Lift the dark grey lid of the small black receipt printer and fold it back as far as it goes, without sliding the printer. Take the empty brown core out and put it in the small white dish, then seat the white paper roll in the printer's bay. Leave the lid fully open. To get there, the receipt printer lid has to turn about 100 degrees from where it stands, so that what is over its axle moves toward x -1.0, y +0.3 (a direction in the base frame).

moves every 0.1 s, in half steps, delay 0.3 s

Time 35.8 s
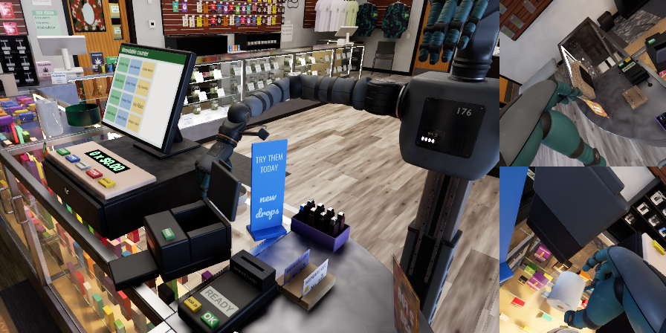C525 R481612447499600499434499425048t515504624i515590625m506544574r490540566l479539559e539552516 L582514399500600500569500573096t515512623i521394624m504394625r487393622l472396602e651493383

hold
hold
Rt500506500i500496500
Rt500512500i500490500
Rt500514500i500488500
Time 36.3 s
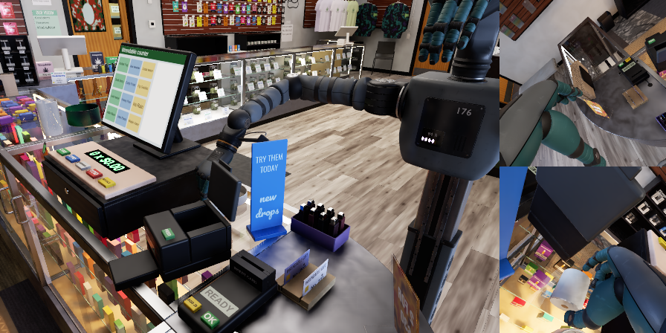C525 R481616447499600499434499425048t515504624i515590625m506544574r490540566l479539559e538553516 L582514399500600500569500573096t515512623i521394624m504394625r487393622l472396602e651493383

Rt500512500i500488500
Rt500499500i500499500
Rt501504500i501493500m500500499r500500499l500500499
Rt501511499i501488499m500500497r500500497l500500497
Rt501514498i501486498
Rt501516498i501485498m500500497r500500497
Rm500500497r500500497l501501498
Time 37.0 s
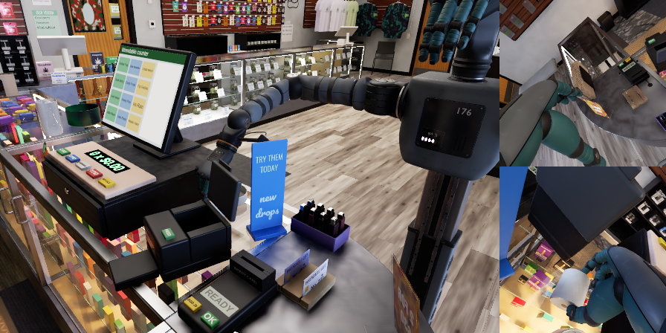C525 R481615447499600499434499425035t515512624i515582626m506544574r490540566l479539559e538553516 L582514399500600500569500573096t515512623i521394624m504394625r487393622l472396602e651493383

Rm500500497r500500497l501501498
Rm500500497r500500497l501501498
Rm500500497r500500497l500500498
R504494501
R504482501t500516498m500500497r500501498l500500498
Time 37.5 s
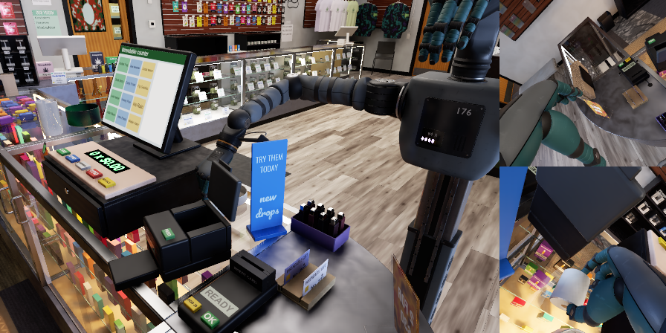C525 R481616447499600499434499425034t515513624i515580625m506544569r490540561l479540555e538553516 L582514399500600500569500573096t515512623i521394624m504394625r487393622l472396602e651493383

R497462497498502501500
R477434492m500500497r499501498l500501498
R462410489500502500500e482480470 Le496500501
R468398490499504498500e484474471
R480392493499508498500m500501499r500502499l500501499
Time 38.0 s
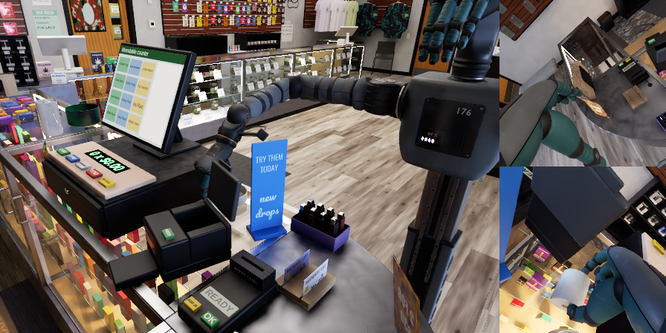C525 R480610446499600498433498426034t515513624i515580625m506544565r491541558l479540552e539552516 L582514399500600500569500573096t515512623i521394624m504394625r487393622l472396602e651493383

R489392497499508498500
R493390498498508501500
R494390493498510501500
R494396479498512499500
R497414449498512499500
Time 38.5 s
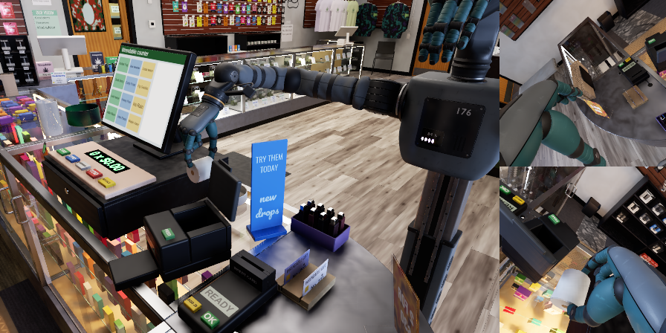C525 R472582444500600497429499429034t514514624i515580625m506545562r490542556l478542551e535546510 L582514399500600500569500573096t515512623i521394624m504394625r487393622l472396602e652493383

R502438423499510498500e482456424
R506466403499510498500e487462421
R508494399498510499500e490476422
R510526404498512499500
R510552421496512499500
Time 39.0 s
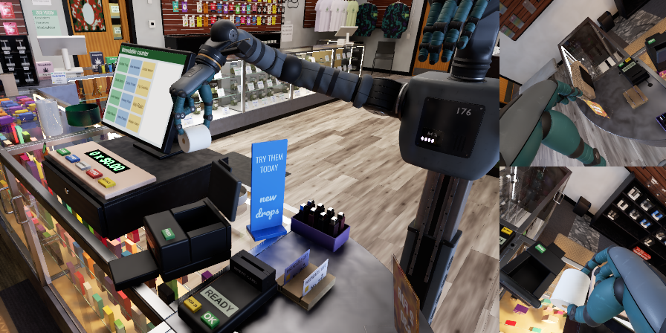C525 R471559431502600496422499437034t514514624i515580625m506545562r490542556l478542551e531537496 L582514399500600500569500573096t515512623i521394624m504394625r487393622l472396602e652493383

R508578452496510499500
R508598481498510501500
R508606500498510501500
R509592504496508499500e495530512
R507552504
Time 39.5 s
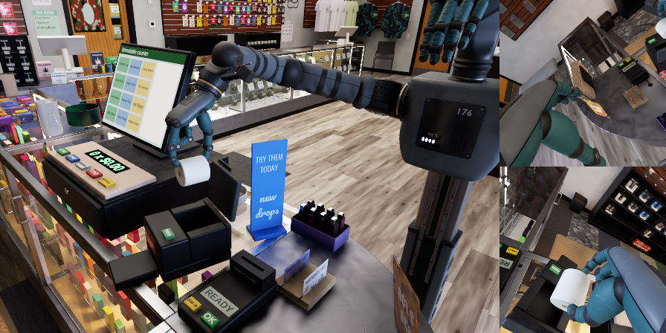C525 R472573410503600493416499445034t514514624i515580625m506545562r490542556l478542551e529536482 L582515399500600500569500573096t515512623i521394624m504394625r487393622l472396602e651493383

hold
hold
Rt502516498
hold
hold
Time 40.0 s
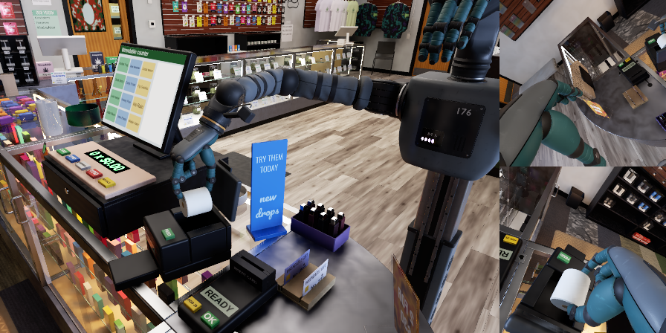C525 R473589411503600491414498449034t514514624i515580625m506545562r490542556l478542551e528543486 L582514399500600500569500573096t515512623i521394624m504394625r487393622l472396602e652493383

R504514499
R504538499
R504552501
R504552501
R504544501
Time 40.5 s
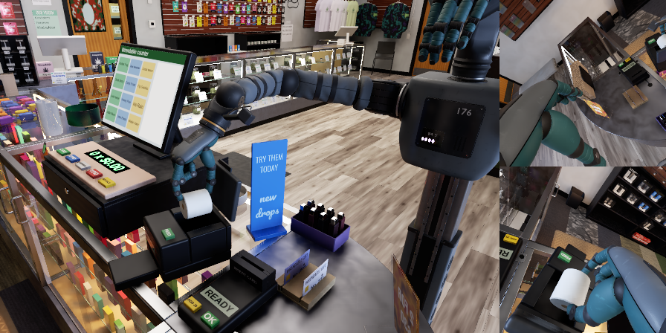C525 R473591411503600491414498449034t515514624i515580625m506545562r490542556l478542551e528543486 L582514399500600500569500573096t515512623i521394624m504394625r487393622l472396602e651493383

R504532501
R504520501
R504514501t501514498i501487498
R504508501t500506500i500494500
Rt500499500i500501500
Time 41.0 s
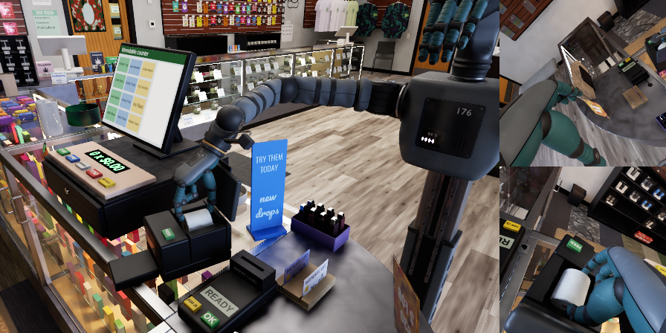C525 R473603411503600491414498449034t515514624i515580625m506545562r490542556l478542551e527548485 L582515399500600500569500573096t515512623i521394624m504394625r487393622l472396602e651493383

hold
Rt500498500i500502500
hold
Rt500497500i500503500
hold
Ri500504500
Rt500496500
Ri500505500
Rt500495500
Ri500506500
Rt500494500
hold
Rt500493500i500507500
hold
Ri500508499
Rt499492499
Ri499509499
R504496499t499491500
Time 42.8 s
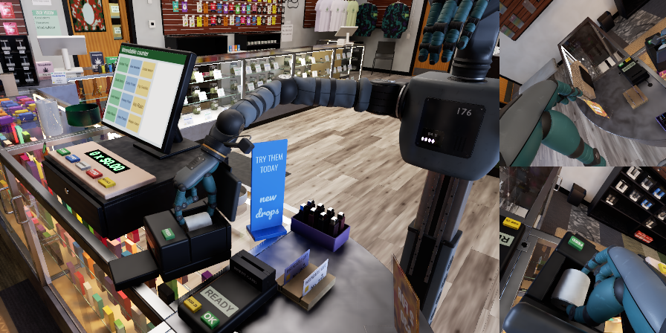C525 R473605411503600491414498449035t515513624i515581626m506545562r490542556l478542551e527549485 L582514399500600500569500573096t515512623i521394624m504394625r487393622l472396602e651493383

Ri499510500
Rt500490500i500510500
Ri500511500
Rt500490499
Rt500489499i500512499
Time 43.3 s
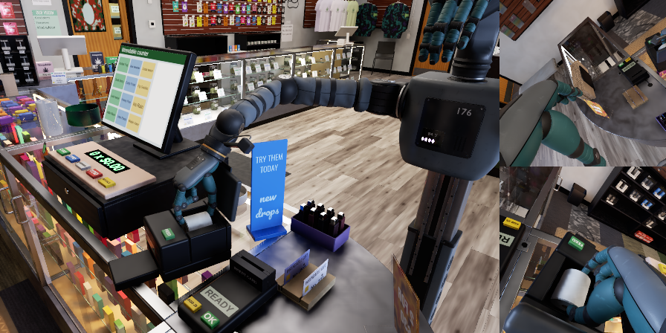C525 R473605411503600491414499449035t515512624i515581625m506545562r490542556l478542551e527549485 L582514399500600500569500573096t515512623i521394624m504394625r487393622l472396602e651493383

R504490499t499489499
R504478499t499487499i499514499
R501452498t499485500i499517499
R500428500t499488500i499515499m500500501
R499414498t500492500i500502500m500499505r500498503l500499501e503464487
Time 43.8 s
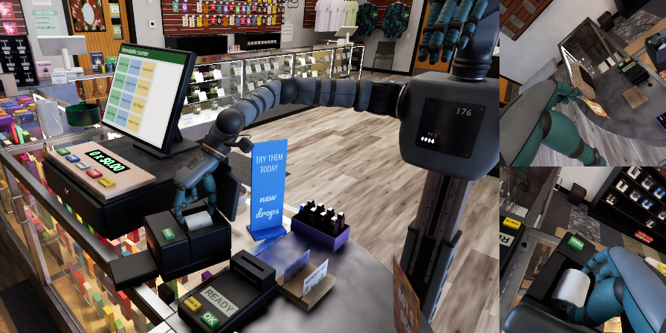C525 R473604411504600492414499449036t515512624i516581625m506545562r490542556l478542551e527549485 L582515399500600500569500573096t515512623i521394624m504394625r487393622l472396602e651493383

R499412498t501499500m500499506r500498506l501498505
R499412498t501497501i501502501m500500506r500499505l501497505
R499412498t501503501i501500501m500500506r500500503l501498506
R499412498t500497500i500504500m500500505r500500502
R499414498t500493498i500507498m500499504r500500502l500500503
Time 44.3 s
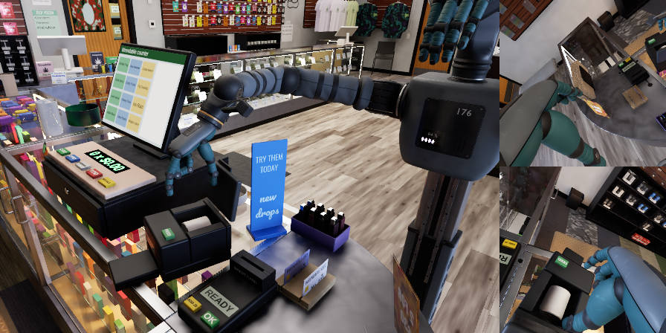C525 R472583410503600491414498449059t515496624i515596625m506544567r490540560l478540553e528542484 L582514399500600500569500573096t515512623i521394624m504394625r487393622l472396602e651493383

R502438499i500508498r500500502
R506474500r500500502l500500502
R504496501m500500501r500500502
Rr500500502
hold
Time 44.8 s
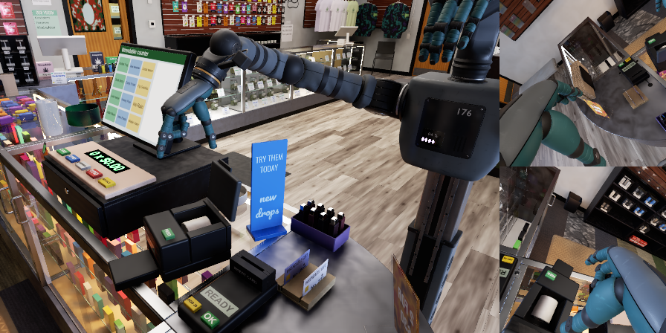C525 R471563410503600491414498449070t515489623i515605624m506543574r490541564l479539559e529534478 L582514399500600500569500573096t515512623i521394624m504394625r487393622l472396602e651493383

hold
hold
hold
hold
hold
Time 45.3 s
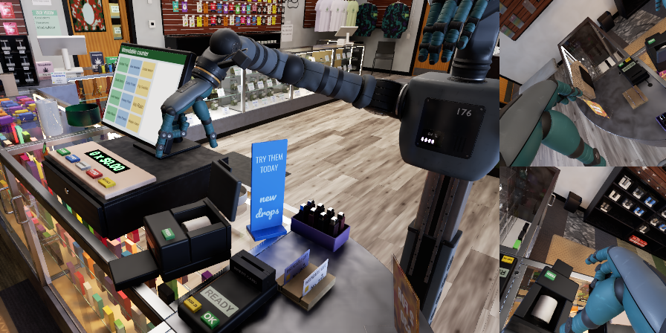C525 R471563409503600491414498449072t515488623i515606623m506543574r490541566l479539560e529534478 L582514399500600500569500573096t515512623i521394624m504394625r487393622l472396602e651493383

hold
hold
hold
hold
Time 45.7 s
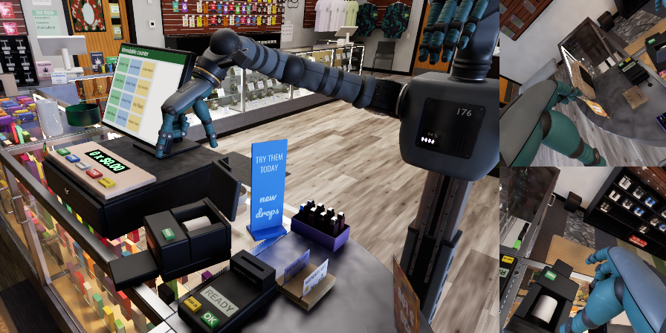C525 R471563409503600491414498449072t515488623i515606623m506543574r490541566l479539560e529534478 L582514399500600500569500573096t515512623i521394624m504394625r487393622l472396602e651493383

hold
hold
hold
hold
hold
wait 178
done
